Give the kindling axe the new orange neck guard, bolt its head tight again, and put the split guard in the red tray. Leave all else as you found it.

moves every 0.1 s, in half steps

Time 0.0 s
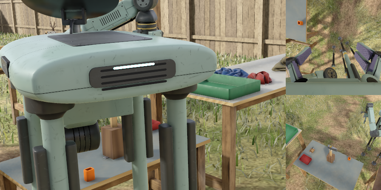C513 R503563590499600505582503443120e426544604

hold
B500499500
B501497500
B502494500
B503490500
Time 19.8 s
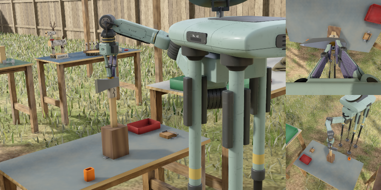C513 R457588737499600499564501577010e539558714

R502500499500382500500
R502500499500380500500
R502500499500380500500
R500500500500380500500
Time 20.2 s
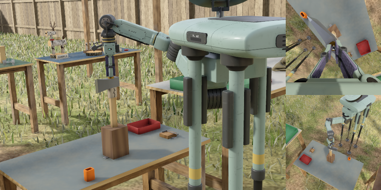C513 R458588737500600499476501597010e538560714

R500500500500384500500
R500500500501382502500
R500500500501382502500e504496501
R500500500500384500500
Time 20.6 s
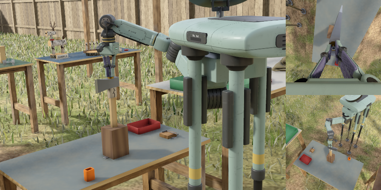C513 R458588737500600499412500547010e538561715

R501500502500384500500
R501500502500382500500
R501500502500382500500
R500500500502382501500e506492498
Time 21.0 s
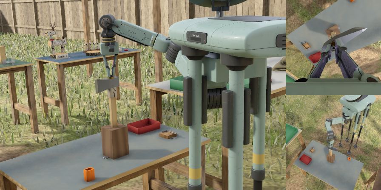C513 R458588737500600499405500468010e537562715

R500500500502382501500
R501500502500386500500
R498500501500412500500
R498500501500444500500
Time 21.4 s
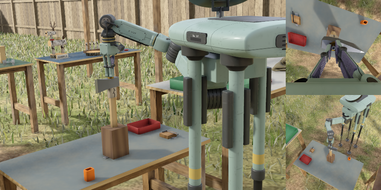C513 R458588737500600500449500414010e538562715

R500500500500472500500
hold
hold
R500500500500516500510
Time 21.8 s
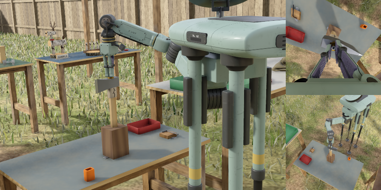C513 R458588737500600500455500411010e538562715

R500500500500536500500
R500500500500570500500
R500500500500600500500
R502500499500616500500
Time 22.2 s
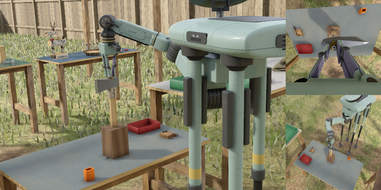C513 R458588737500600500415500447020e538561715

R501500498500618500500
R499500498500620500500
R499500498498618501500
R500500500498618501500
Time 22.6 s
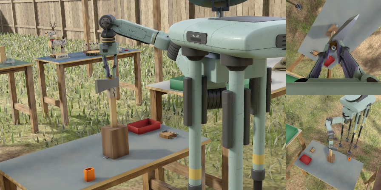C513 R458588737500600500404500527020e539559714

R500500500500620500500
R499498498500618500500
R499500498500618500500
R500500500501618502500
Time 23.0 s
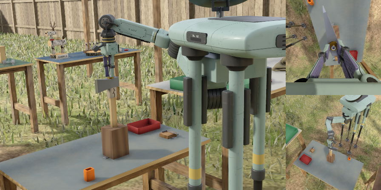C513 R458588737500600500455500589020e539556713

R500500500500618500500
R498498501498620501500
R498500501498620501500
R498500501500620500500
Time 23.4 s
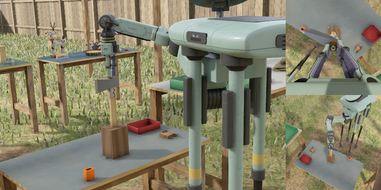C513 R457588737500600500537500593020e540553711

R500500500500618500500
R500500500500616500500e503490495
R501500502500620500500
R501500502500618500500e501496498
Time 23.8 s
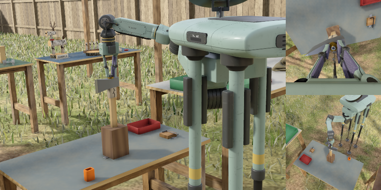C513 R457588737500600500589500546020e540550710

R501500502500620500500e501506504
R500500500500620500500
R499500502500618500500e501496498
R500500500500616500500e500502500
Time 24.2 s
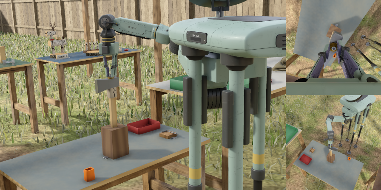C513 R457588737500600500589500455020e540550710

R500500500500616500500
R501500502500618500500
R501498502500614500479
R502500499500588500500
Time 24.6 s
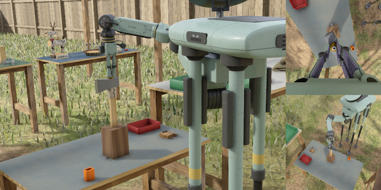C513 R458588738500600500529500404017e540548709

R500500500500554500500
R500500500500512500500
R500500500500474500500
R500500500500432500500
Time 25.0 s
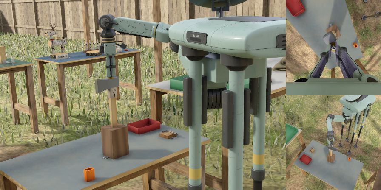C513 R458588737500600500528500404010e540548708

R500500500500400500500
R498500501500384500500
R500500500500380500500
R499500498501384502500
